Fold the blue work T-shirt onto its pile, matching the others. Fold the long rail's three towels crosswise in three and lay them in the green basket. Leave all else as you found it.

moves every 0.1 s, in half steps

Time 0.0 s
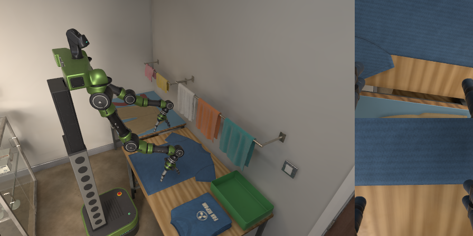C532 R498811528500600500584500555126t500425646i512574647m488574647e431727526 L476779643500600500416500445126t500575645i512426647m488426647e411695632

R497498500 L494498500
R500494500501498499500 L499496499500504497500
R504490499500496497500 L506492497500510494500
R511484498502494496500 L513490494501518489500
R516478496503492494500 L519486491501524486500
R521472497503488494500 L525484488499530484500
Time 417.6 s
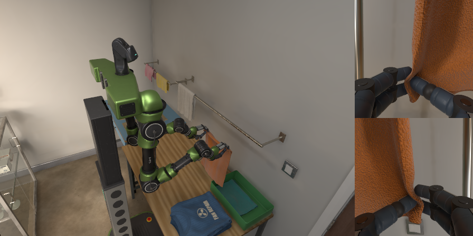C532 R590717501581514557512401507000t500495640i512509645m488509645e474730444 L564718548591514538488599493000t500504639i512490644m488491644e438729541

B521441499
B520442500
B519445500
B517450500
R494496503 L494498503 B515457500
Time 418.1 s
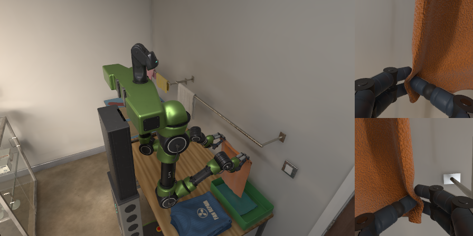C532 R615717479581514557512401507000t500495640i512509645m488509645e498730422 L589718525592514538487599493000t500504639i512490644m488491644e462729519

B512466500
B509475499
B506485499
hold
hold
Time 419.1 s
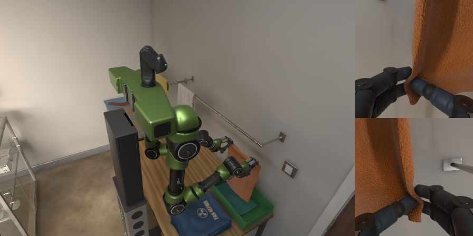C532 R623717471581514557512401507000t500495640i512509645m488509645e507730414 L598718518592514538488599493000t500504639i512490644m488491644e472729511

hold
hold
hold
hold
L497498500
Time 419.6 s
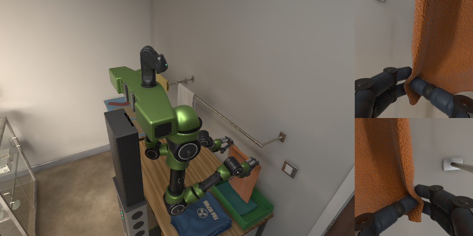C532 R623717471581514557512401507000t500495640i512509645m488509645e507730414 L598718517592514538488599493000t500504639i512490644m488491644e472729511

R499498499e507508502 Le506508500
Re511516503 Le510514499
Re515524505 Le514522498
R497496500e517530506 L497496500e517526498
Re521536508 Le519532497
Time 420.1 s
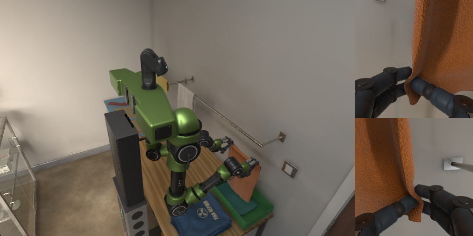C532 R624717471581514557512401507000t500495640i512509645m488509645e509733415 L598718517592514538487599493000t500504639i512490644m488491644e473732511

Re525542510 L497496500e523536495
Re529546511 Le526542496
Re533550513 Le530544494
Re538552515 Le531546496
Re540552515 Le533546494
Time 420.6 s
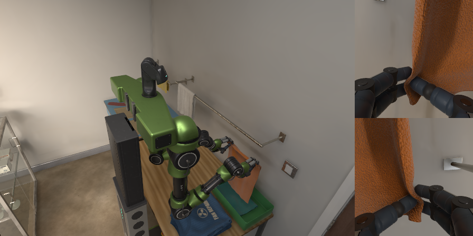C532 R623717471581514557512401507000t500495640i512509645m488509645e515743417 L598718517592514537488599493000t500504639i512490644m488491644e478741510

Re542552516 Le536546495
Re545550516 Le537544493
Re546550518 Le537544493
Re549548518 Le538542495
Re549546518 Le540542493
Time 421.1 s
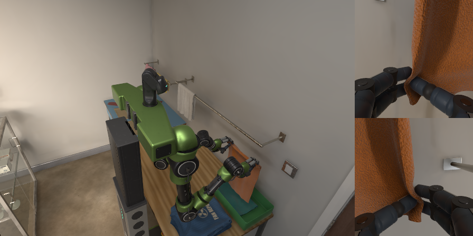C532 R623717471581514557512401507000t500495640i512509645m488509645e524754420 L598718517592514537488599493000t500504639i512490644m488491644e486751509

Re546542518 Le537538493
Re542536516 L497500500e533532494
Re536530513 Le529526496
R497500500e529524511 Le524522497
Re524518508 L496500501
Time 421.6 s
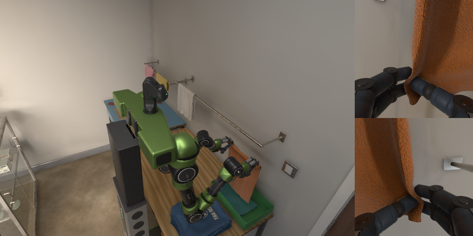C532 R624717471581514557512401507000t500495640i512509645m488509645e532761423 L598718517592514538488599493000t500504639i512490644m488491644e493757507

hold
hold
hold
hold
hold
R503502506 L503502503
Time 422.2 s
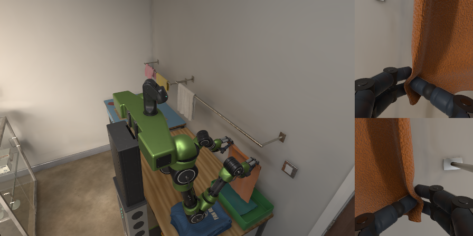C532 R624717471581514557512401507000t500495640i512509645m488509645e534762424 L598718517592514538488599493000t500504639i512490644m488491644e494759507

R510506508 L510504508
R516508512499500501500 L515506511499498501500
R519510512 L521508514
R522512515499498501500 L523510514
R525514515500498503500 L526512517500498503500
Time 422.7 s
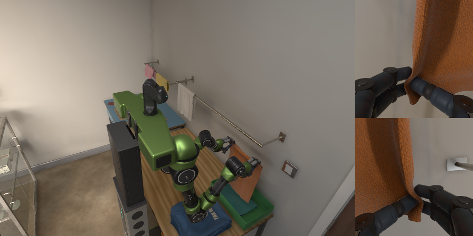C532 R627719473581515557513401507000t500495640i512509645m488509645e536762425 L602720519591515538487599493000t500504639i512490644m488491644e496758508

R527516518498498504500 L527512518
R532516520 L530514518498498504500
R534518523497498503500 L533516521
R537520523 L537518523497498503500
R540522526498500504500 L541520525498498504500
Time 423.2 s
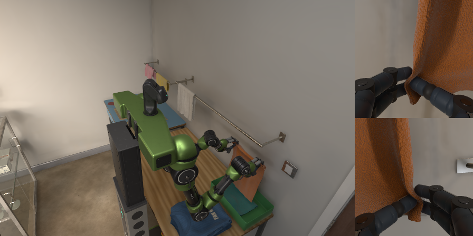C532 R635723477580518558515402509000t500495640i512509645m488509645e540761426 L609723523590517539485598492000t500504639i512490644m488491644e500756509

R543522526498500504500 L544520528497498506500
R545522529497500506500 L545520529
R548522529497500506500 L545520529497500506500
R548522529497500506500 L547520531497500506500
R544524528497500506500 L545524526497500506500
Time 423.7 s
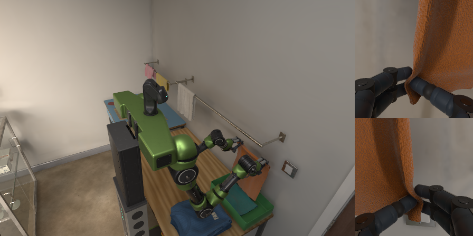C532 R645728483579522558519402510000t500495640i512509645m488509645e546758429 L619728529589522540481598490000t500504639i512490644m488491644e506753511

R537532523494500508500 L537530523495500507500
R527540518494500511500 L526540517494500511500
R514548509491500514500 L514548509491500514500
R503554503491500517500 L503554506491500517500
R492554497491500517500 L490556498489500518500
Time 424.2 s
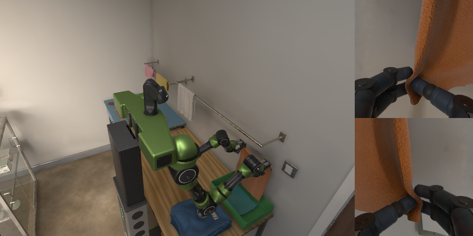C532 R651738486577531556527405515000t500495640i512509645m488509645e550756431 L625737532587531539473595485000t500504639i512490644m488491644e510751513

R482554492491500517500 L482556492491500517500
R472552487491500517500 L474552486491500517500
R465548483491500514500t500522486 L465550483491502514500
R460546480491500514500 L460544480491502514500t500480488
R457542477492500512500 L459542478492500512500
